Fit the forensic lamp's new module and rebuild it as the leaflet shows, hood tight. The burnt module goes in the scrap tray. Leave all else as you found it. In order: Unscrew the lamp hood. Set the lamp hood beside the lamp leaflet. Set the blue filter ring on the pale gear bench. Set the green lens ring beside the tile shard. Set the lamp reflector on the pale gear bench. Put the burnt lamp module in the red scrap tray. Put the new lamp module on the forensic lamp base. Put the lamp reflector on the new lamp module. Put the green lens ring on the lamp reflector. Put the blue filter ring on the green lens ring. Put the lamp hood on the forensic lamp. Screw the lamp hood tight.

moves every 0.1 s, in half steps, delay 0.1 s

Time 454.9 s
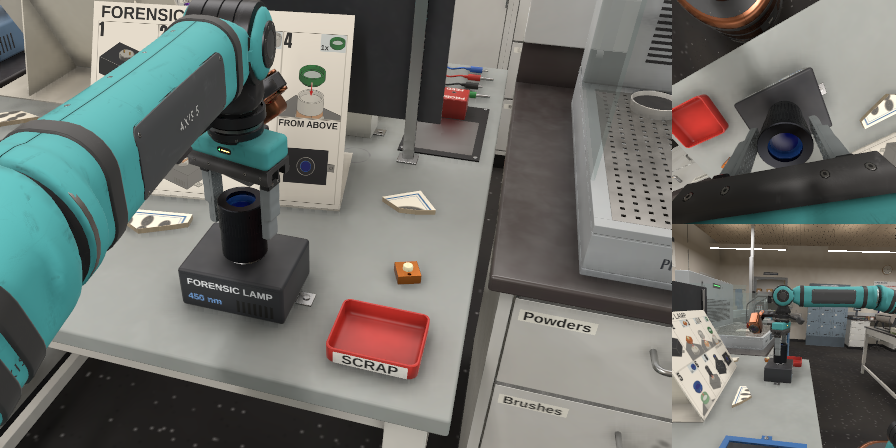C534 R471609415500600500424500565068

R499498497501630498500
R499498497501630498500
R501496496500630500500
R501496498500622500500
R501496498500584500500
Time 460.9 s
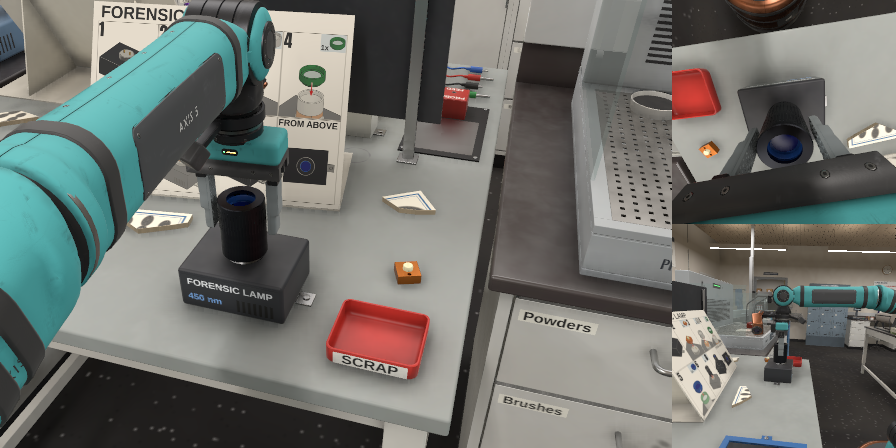C534 R470609415500600500404500529068

R502498497501630498500
R501496496501630498500
R499496497501630498500
R499496497500630500500
R499498497500630500500
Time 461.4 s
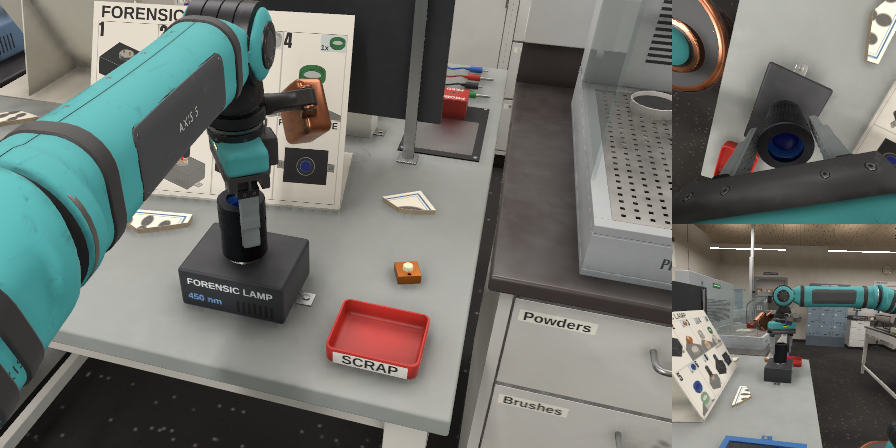C534 R471609415500600500476500597068

R499498497500604500500
R499498497500560500500
hold
hold
R501496498500500500460
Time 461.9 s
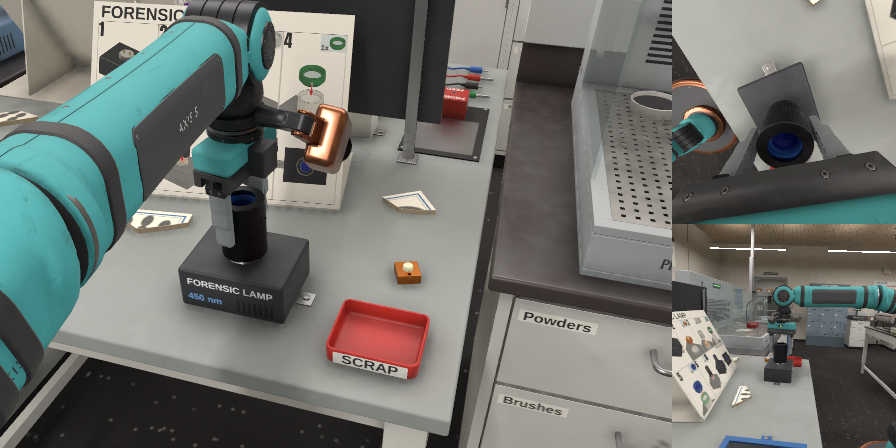C534 R470609415500600500543500590068

R499496497500500500460
R501496496500500500460
R501498496500500500490
R501498496500476500490
R501498496500432500490
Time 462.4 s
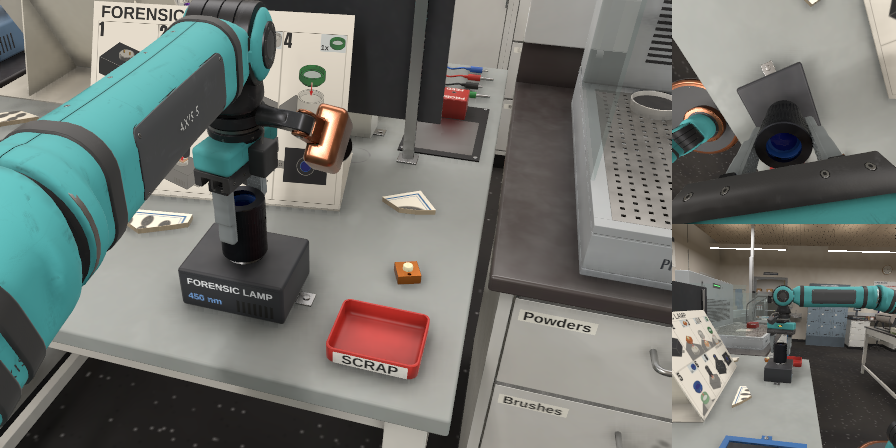C534 R471609415500600500542500591058

R501498496500392500500
R501498496500374500500
R499498494500370500500
R499498494500370500500
R499498494500370500500
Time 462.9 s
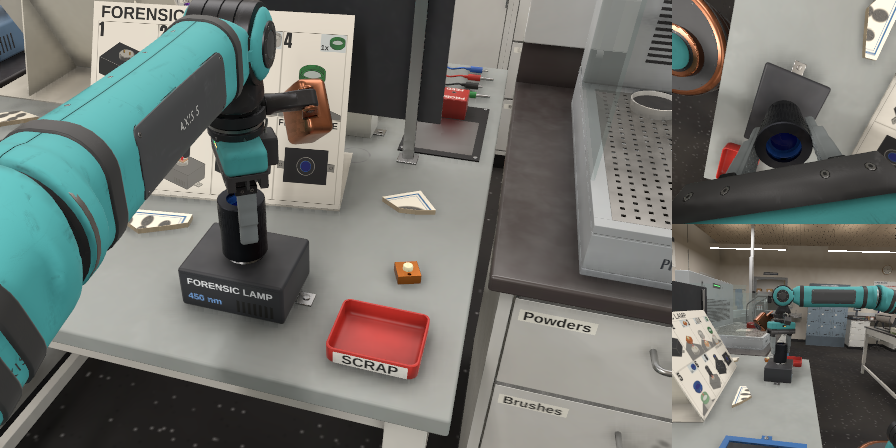C534 R471609416500600500460500592058

R500498493500370500500
R500498493500370500500
R500498493500368500500
R500498493500368500500
R500498493500370500500
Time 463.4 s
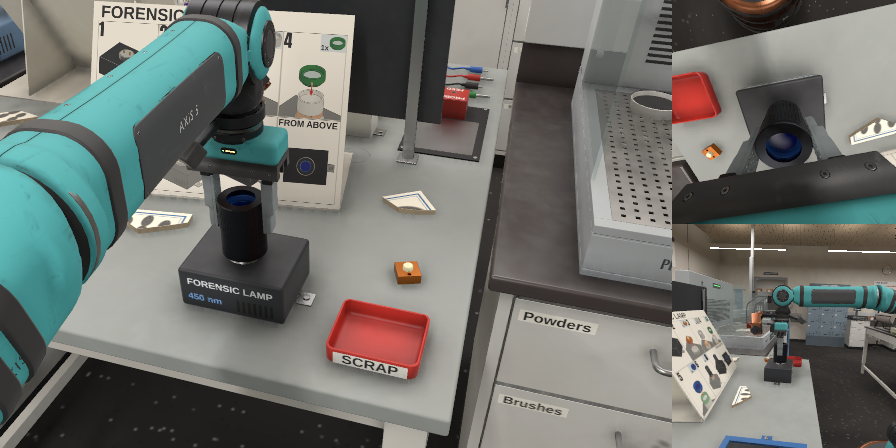C534 R470609416500600500401500514058

R502498494500370500500
R502498494500370500500
R502498494500370500500
R502498494500370500500
R502498494500370500500
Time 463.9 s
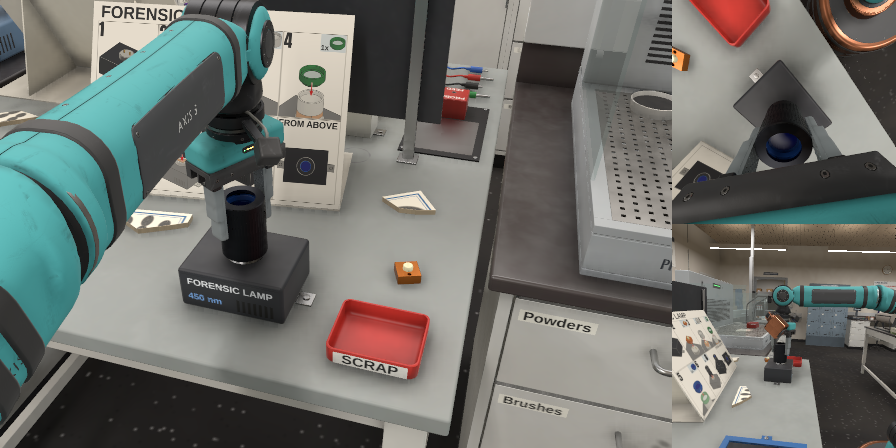C534 R470609416500600500437500423058

R502498494500370500500
R502498494500370500500
R502498494500368500500
R503498495500384500500
R502494497500412500500
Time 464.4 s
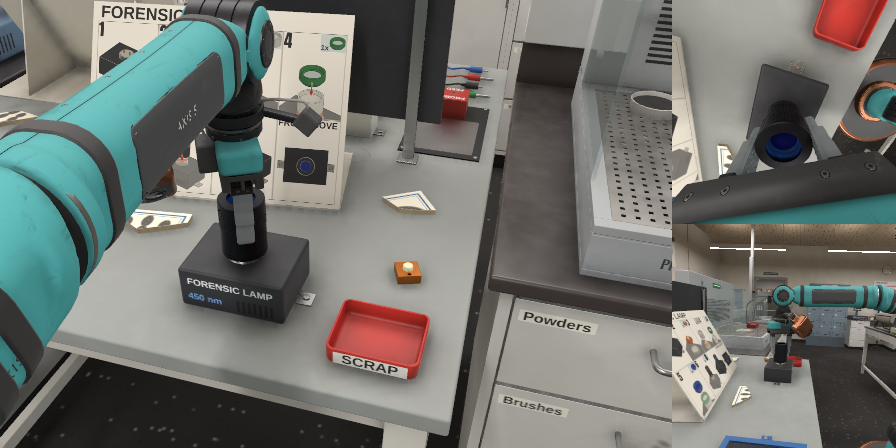C534 R470608415500600500533500406058

R501492498500438500500
R501490498500450500500
R501490498500452500500
R501488498500452500500
R501486498500462500500
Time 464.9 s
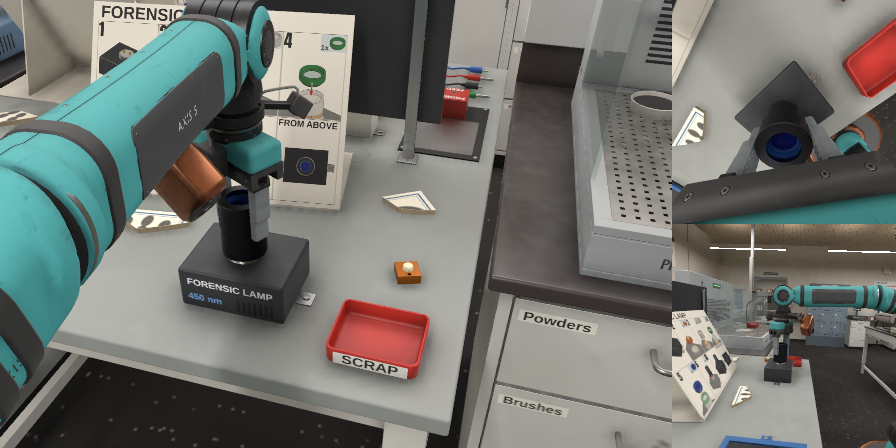C534 R470608415500600500573500432058

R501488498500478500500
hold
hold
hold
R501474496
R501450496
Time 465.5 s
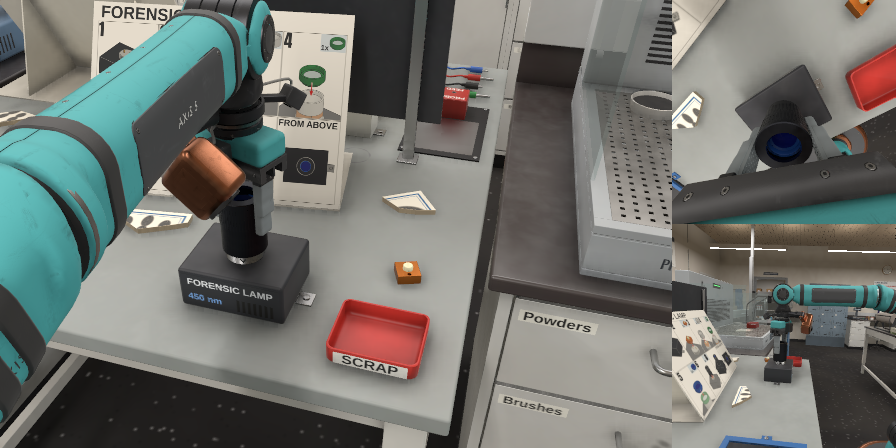C534 R470607416500600500582500442058

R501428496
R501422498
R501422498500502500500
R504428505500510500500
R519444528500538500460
